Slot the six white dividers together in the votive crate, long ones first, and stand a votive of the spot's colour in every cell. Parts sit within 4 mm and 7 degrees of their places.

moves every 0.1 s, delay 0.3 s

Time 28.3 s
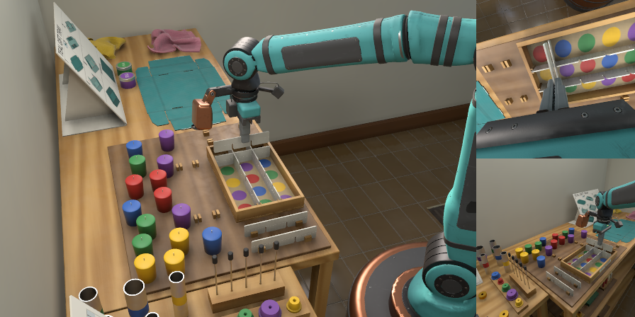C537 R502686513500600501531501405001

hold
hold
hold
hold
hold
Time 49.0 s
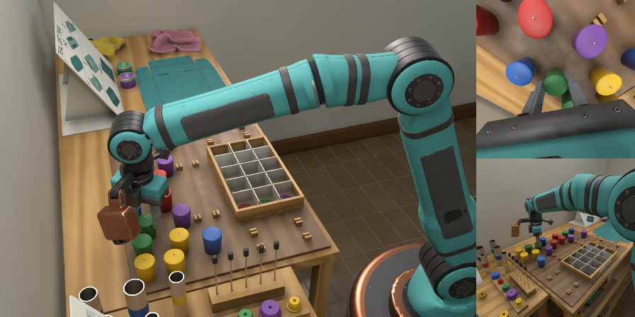C537 R445693449500600500596500470042

R538461527500503500500
R550477537500504500500
R556489541500504500500
R558496543500504500500
R559499543500504500500
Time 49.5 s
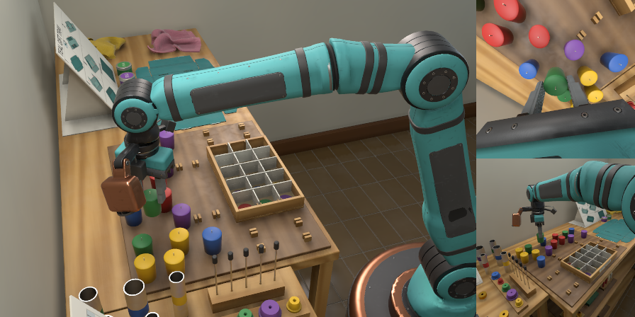C537 R451677454500600500595500470042

R560499543500504499500
R560499543500504499500
R559499543500504499500
R559499543501504500500
R559499543501504500500
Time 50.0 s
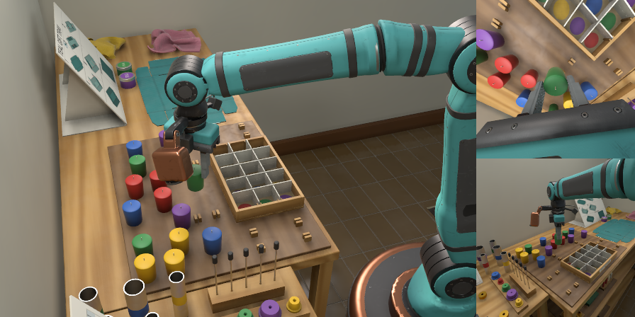C537 R475675471499600500593500464042

R559499543501504500500
R559499543500504500500
R557499541500504500500
R548499534501504499500
R536499525501503499500
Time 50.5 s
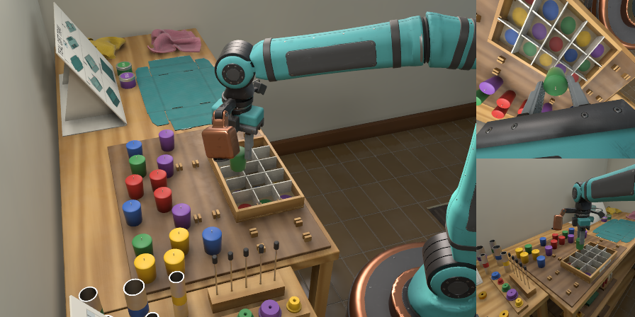C537 R499675489499600500591500459042

R520499515
R509499507
hold
hold
hold
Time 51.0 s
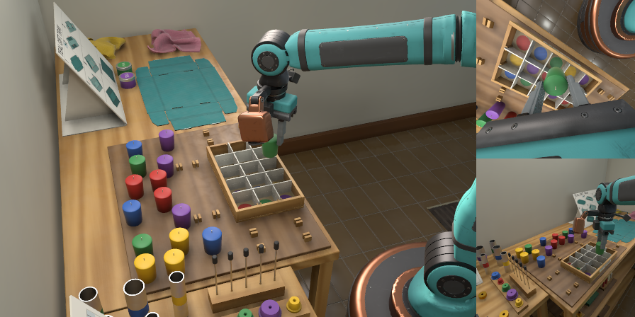C537 R517675503500600500589500454042

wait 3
R501499499
hold
hold
R501510499
R501523499
R501537499
R501542499
R501536499
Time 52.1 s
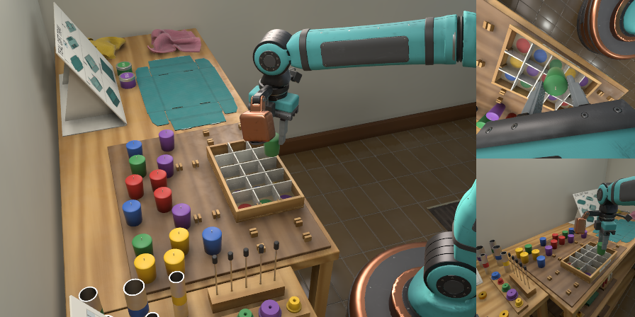C537 R518677503500600500589500454042

R501526499
R501515500
R501508500
R501503500
R501500500500500500515
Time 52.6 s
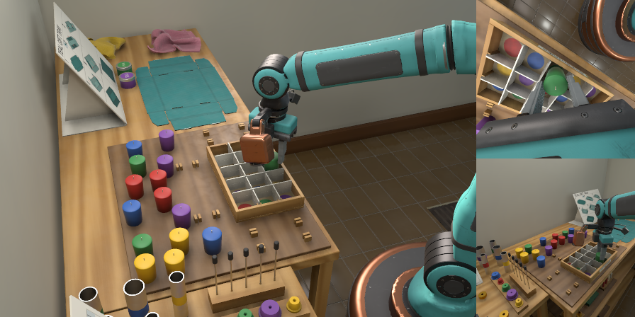C537 R518692503500600500589500454042

hold
hold
hold
hold
hold
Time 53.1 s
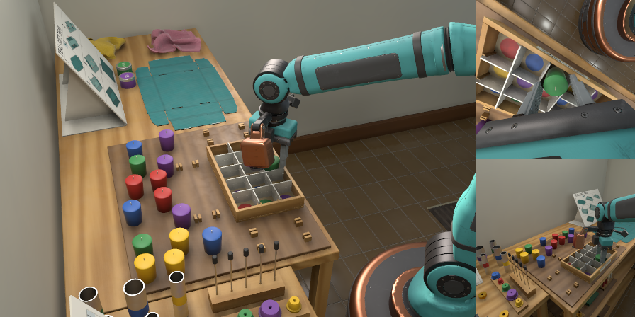C537 R518693503500600500589500454057

R501491499
R499482499
R493474498
R483472496
R465478492
R450487489
R439495487
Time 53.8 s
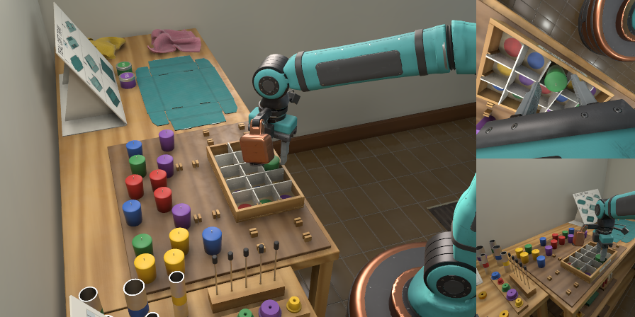C537 R517689503500600500589500454057

R435499486
R435499486
R435499486
R435500486
R434500486
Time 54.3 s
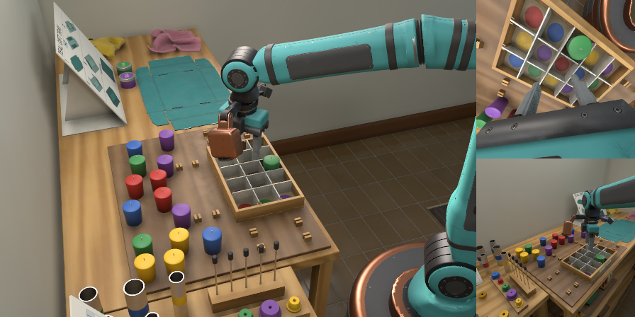C537 R497684499501600500589499454057

R434500486
R434500486
R435500486
R435500486
R436499486
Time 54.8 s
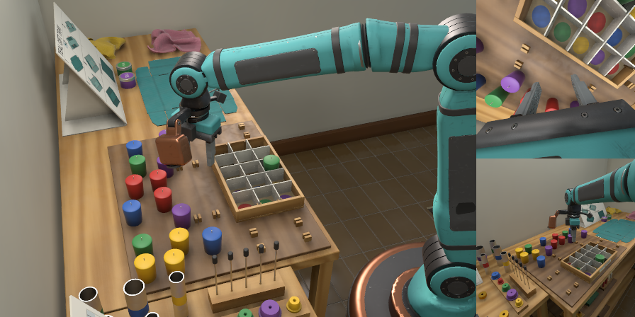C537 R469684493501600500589499454057

R438499487
R449499489
R463500492
R480499496
hold
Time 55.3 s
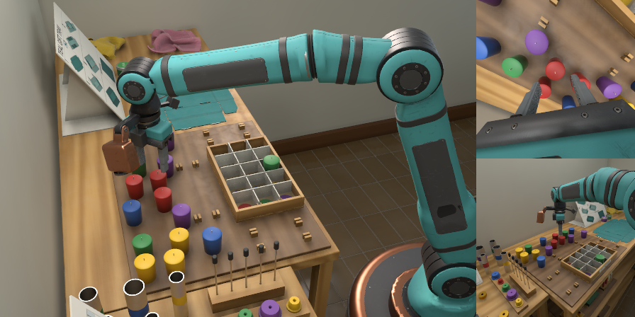C537 R439684487501600500589499454057

hold
hold
hold
R501508499
R501516499
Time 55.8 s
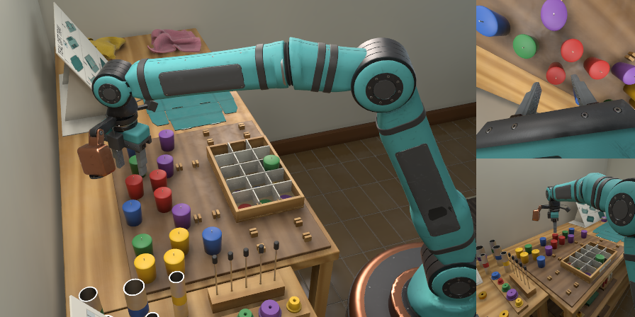C537 R432684485500600500589500454057

R501524498
R501524499
R502519499
R501513500
hold
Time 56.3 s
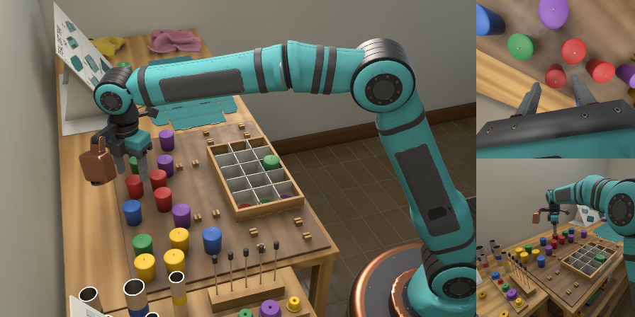C537 R432691485500600500589500454057

hold
hold
R501499500500500500482
hold
hold
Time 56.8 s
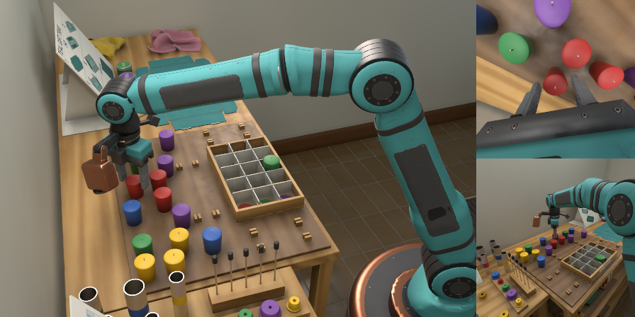C537 R432695485500600500589500454057

hold
R501497500
R501490500
R502478500
R504461501
R510449504
R524450513
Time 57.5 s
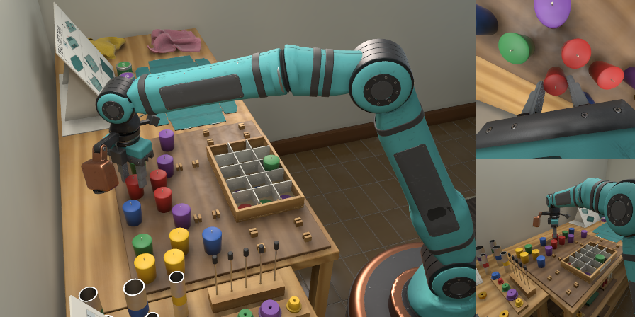C537 R432694485500600500589500454042

R540460521
R553476529
R560488532
R562496533
R563499534
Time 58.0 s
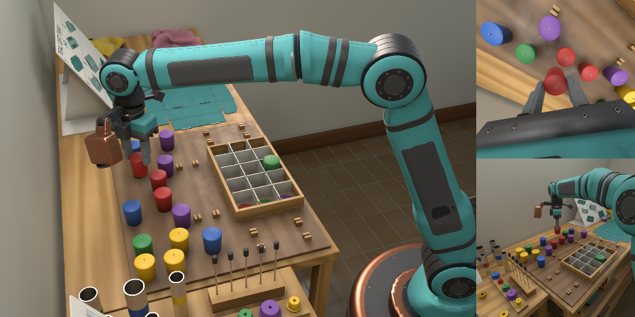C537 R438677488500600500589500454042

R564499534
R564499534
R564499534
R563499534
R564499534
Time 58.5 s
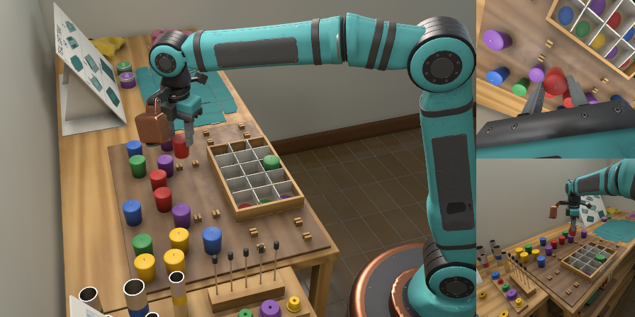C537 R464675502500600500589500454042

R563499533
R563499533
R561499532
R551499527
R538499520
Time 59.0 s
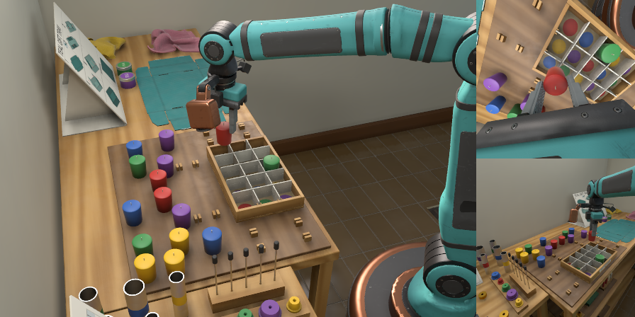C537 R492675518500600500589500454042

R521499511
hold
hold
hold
R501510499
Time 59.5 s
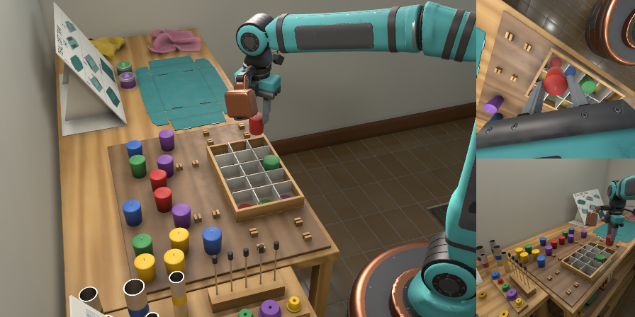C537 R509675527500600500589500454042

R501523499
R501537499
R500542500
R501536500
R501526499
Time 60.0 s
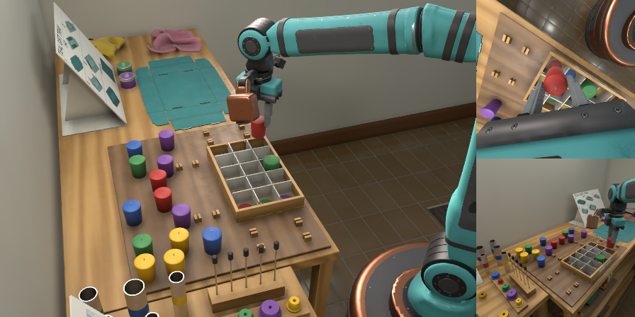C537 R510680528500600500589500454042

R501514499
R501507499
hold
R501501499500500501515
R501500499
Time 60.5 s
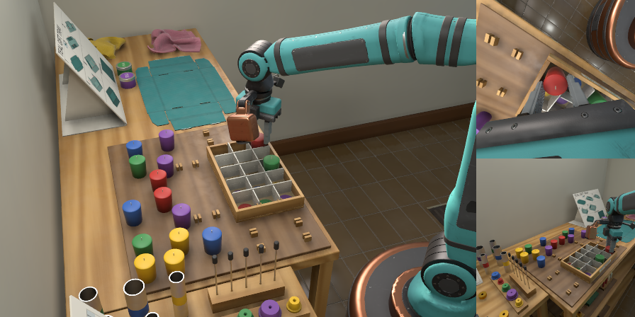C537 R510693528500600500589500454042

hold
hold
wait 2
R501490499
R500482500
R493473500
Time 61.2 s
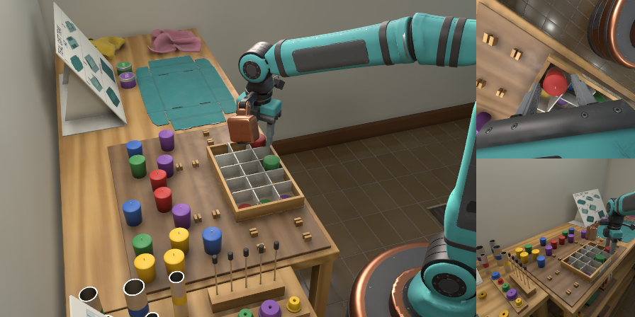C537 R510693528500600500589500454057

R483472502
R465478504
R450487506
R438495508
R434499508
